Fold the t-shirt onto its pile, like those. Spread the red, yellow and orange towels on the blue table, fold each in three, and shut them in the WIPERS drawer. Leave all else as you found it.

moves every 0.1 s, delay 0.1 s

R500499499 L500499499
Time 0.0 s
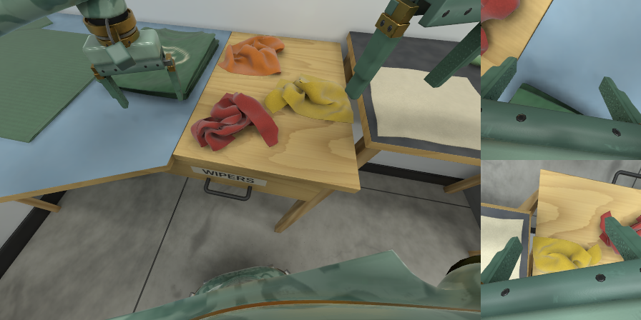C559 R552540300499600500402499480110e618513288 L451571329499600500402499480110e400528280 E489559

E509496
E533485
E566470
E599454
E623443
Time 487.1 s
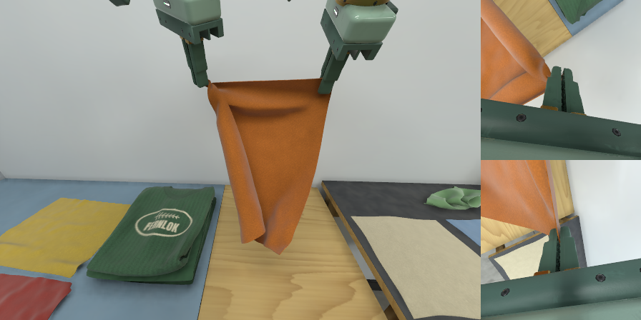C529 R538512338502587549504451587002e589492270 L481510340501591541436470571002e427493282 E503529

R495516427 L497514427
R497516431 L496516431
R499509464 L497509464
hold
L500502502
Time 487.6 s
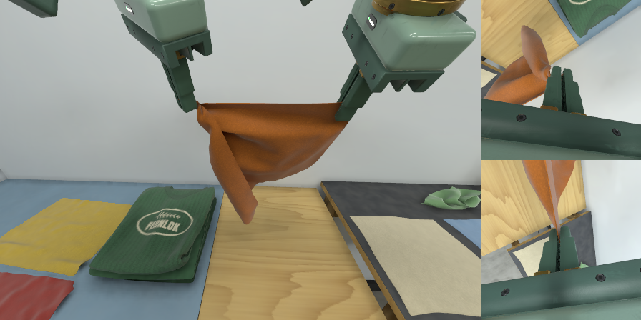C529 R537518315503586551503449586002e600493264 L480516317502590543436468570002e414490275 E503529

hold
R500498497 L500498497
hold
hold
hold
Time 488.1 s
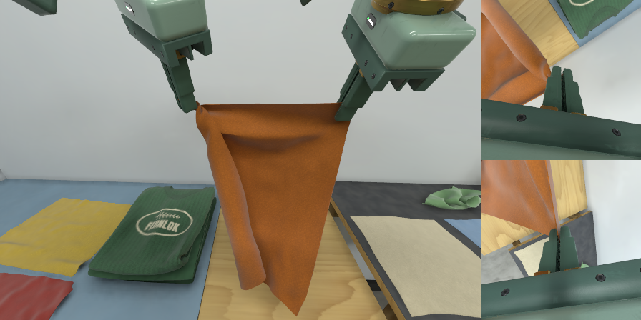C529 R537518315503586550503450586002e600493263 L480516317502591542436469570002e415490274 E503529

R500500500 L500500500
L500499500
hold
hold
hold
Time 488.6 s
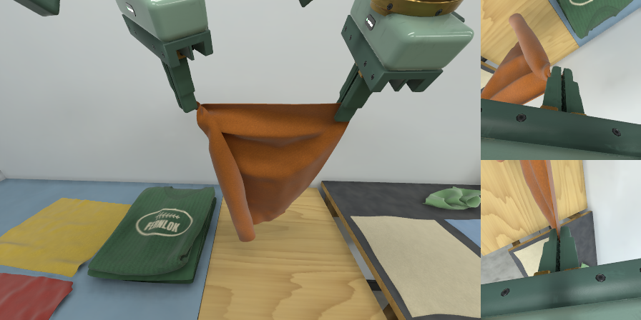C529 R537518315503586550503450586002e600493263 L480516317502591542436469570002e415490274 E503529

hold
hold
R500499500
hold
hold
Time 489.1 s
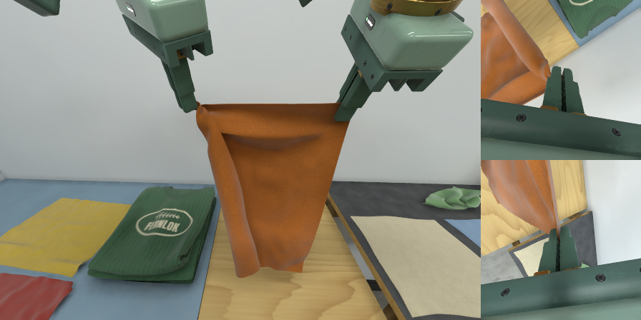C529 R537518316503586550503450586002e600493263 L480516317502591542436469570002e415490274 E503529

hold
hold
hold
hold
hold
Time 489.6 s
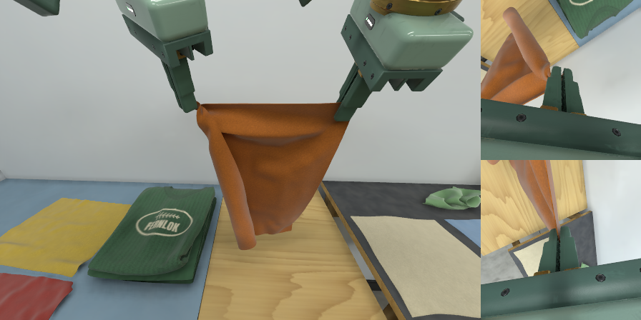C529 R537518316503586550503450586002e600493263 L480516317502591542436469570002e415490274 E503529

hold
hold
hold
hold
hold
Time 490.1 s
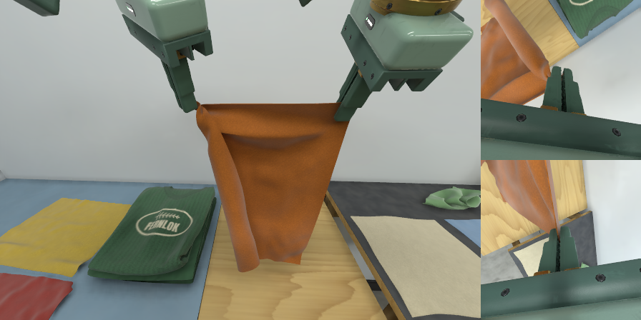C529 R537518316503586550503450586002e600493263 L480516317502591542436469570002e415490274 E503529

hold
hold
hold
hold
hold
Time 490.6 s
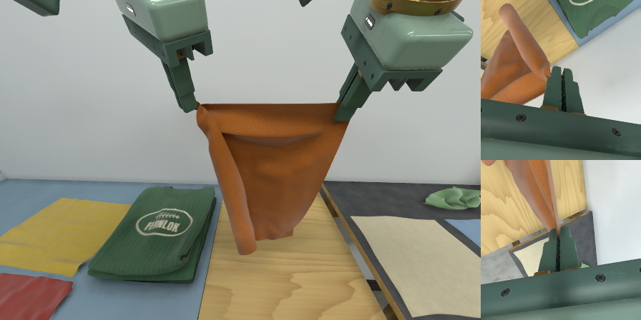C529 R537518316503586550503450586002e600493263 L480516317502591542436469570002e415490274 E503529

hold
hold
hold
hold
hold
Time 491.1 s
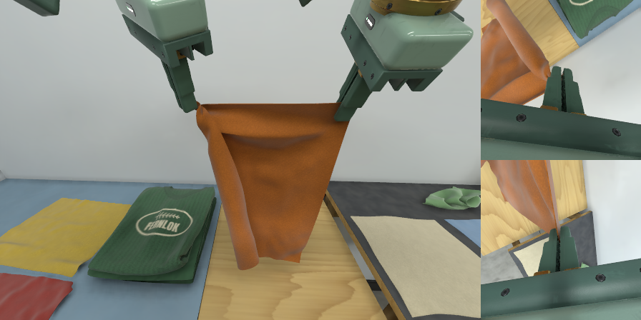C529 R537518316503586550503450586002e600493263 L480516317502591542436469570002e415490274 E503529

hold
hold
hold
hold
hold
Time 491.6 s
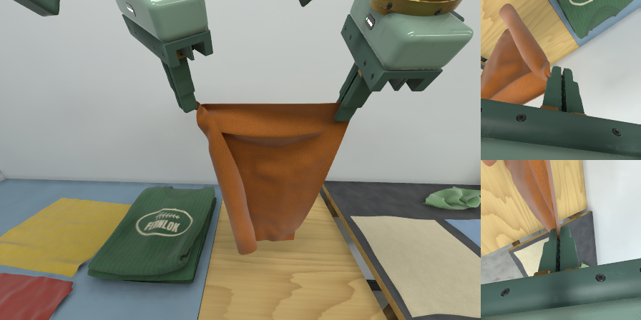C529 R537518316503586550503450586002e600493263 L480516317502591542436469570002e415490274 E503529

hold
hold
hold
L500500499500503501500
L500500499501506503500
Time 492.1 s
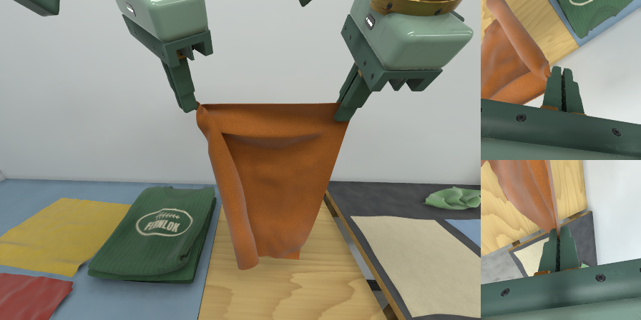C529 R537518316503586550503450586002e600493263 L480516317502591542436469570002e415490274 E503529

L500500499502508505500
L500499499502511506500
L500499498502513507500
L500500498503514508500
L500500499503515508500
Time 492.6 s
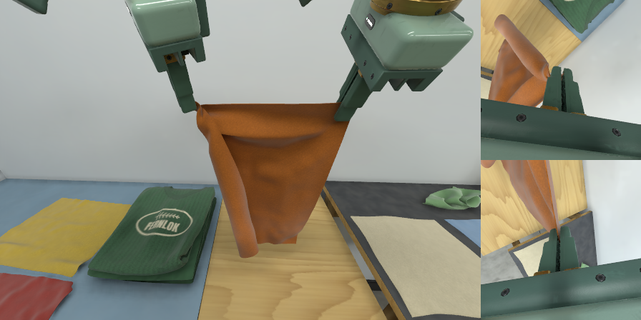C529 R537518316503586550503450586002e600493263 L480516317501589545455460580002e415491276 E503529

L500500499503515508500
L500500499503515508500e500507507
L499499499503515509500
L500499499503514509500
L500500498503514508500
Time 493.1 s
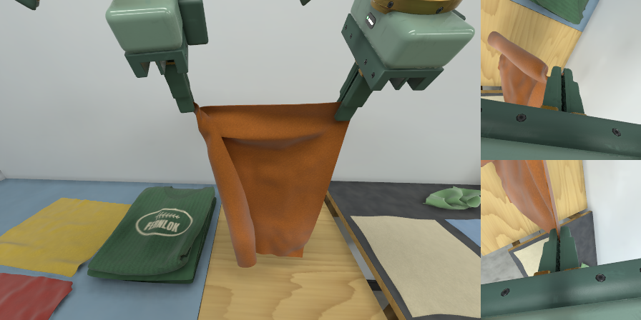C529 R537518315503586550503450586002e600493263 L480516316500587549486451586003e414494279 E503529

L500500498503515508500
L500500499502515508500
L500500499502515509500
L500500499503515509500
L500499499503515508500
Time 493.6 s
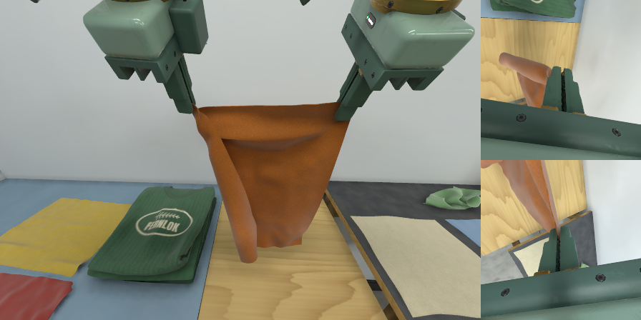C529 R537518315503586550503450586002e600493263 L480516316501585553518448583003e414497281 E503529

L500499500503515508500
L500500500503514509500
L500500499502514510500
L500499499502514510500e500501501
L500500499502514510500
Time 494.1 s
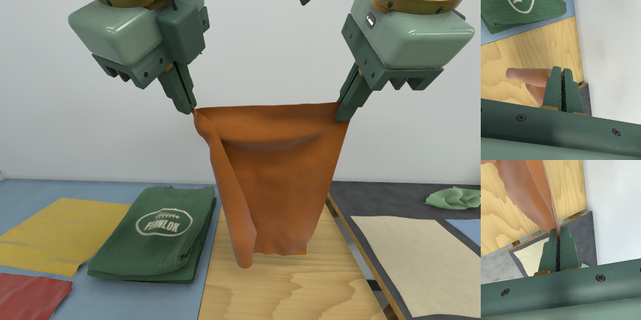C529 R537518315503586550503450586002e600493263 L480516316502582556548450572003e414500284 E503529

L500500499503513510500e500500500
L500500499503513510500
L500499499502514510500e499499499
L500499500502514510500
L499499500502514510500e500499499
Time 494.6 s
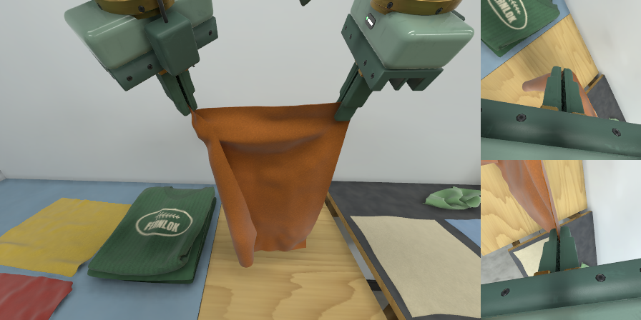C529 R537518316503586550503450586002e600493263 L480516316501580559574459554003e413500284 E503529

L500500499502514511500
L500499499503513510500e499499499
L500499499503513510500
L500499499502514510500e499501500
L500500499502514510500
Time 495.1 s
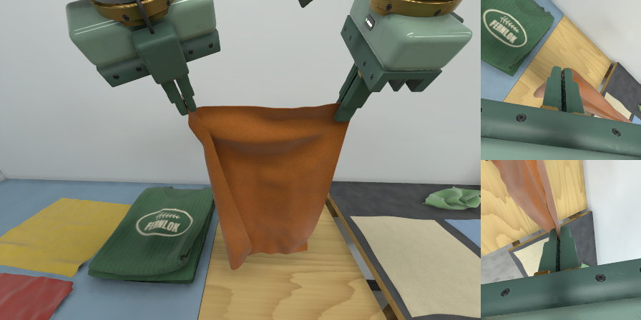C529 R537518316503586550503450586002e600493264 L480516316501578562591474531003e413500284 E503529

L500500500502513509500
L500499500502511508500e498500499
L499499499501508507500
L499499499501506505500
hold
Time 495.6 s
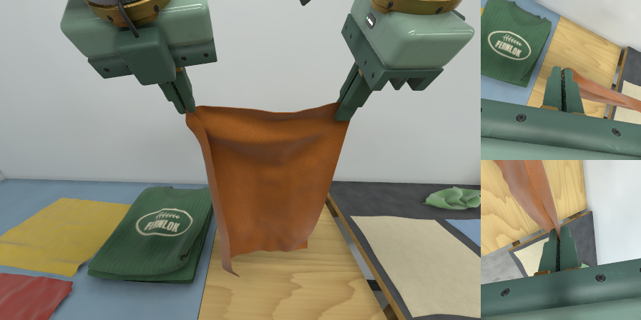C529 R537518315503586550503450586002e600493263 L480516316502577564599488511003e412501284 E503529

L500500500
hold
hold
hold
hold
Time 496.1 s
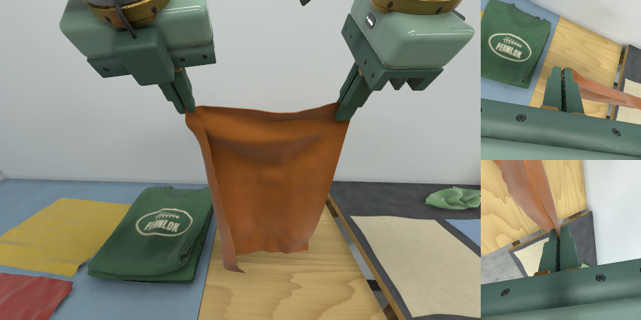C529 R537518315503586550503450586002e600493263 L480516316503577564599489509003e412501284 E503529

hold
hold
L500499498
hold
L500499498
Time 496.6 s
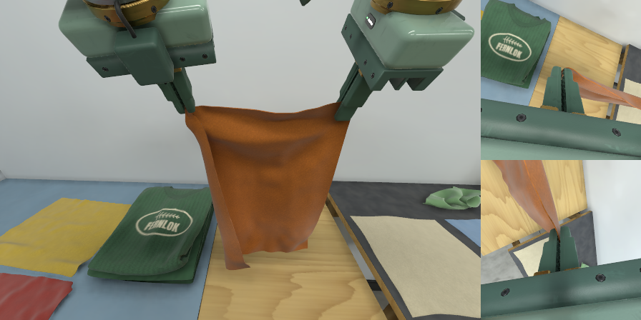C529 R537518315503586550503450586002e600493263 L480516316503577564599489510003e412501284 E503529

hold
hold
hold
hold
hold
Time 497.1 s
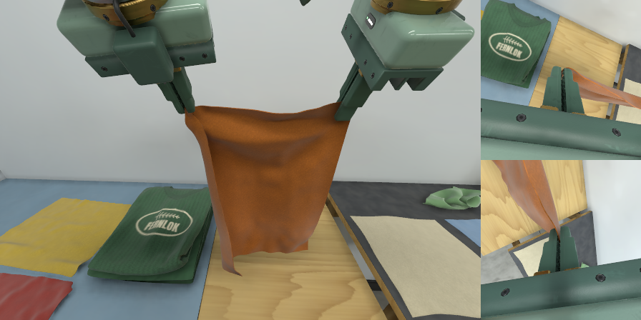C529 R537518315503586550503450586002e600493263 L480516316503577564599489510003e412501284 E503529

hold
hold
hold
hold
hold
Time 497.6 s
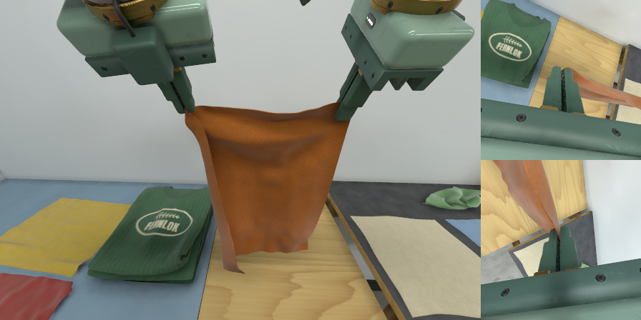C529 R537518315503586550503450586002e600493263 L480516316503577564599489510003e412501284 E503529

hold
hold
hold
hold
L499500500500503502500
L499500500500505505500
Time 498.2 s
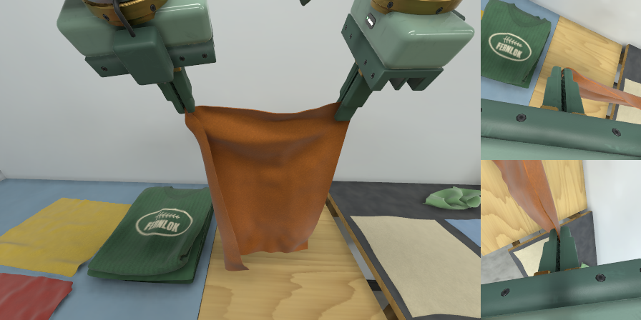C529 R537518315503586550503450586002e600493263 L480516316503577564599489509003e412501284 E503529

L498500500499507507500e500498498
L498499500499508509500
L497499500499510510500e498497497
L496499501499511511500
L496499501499512512500e498496496
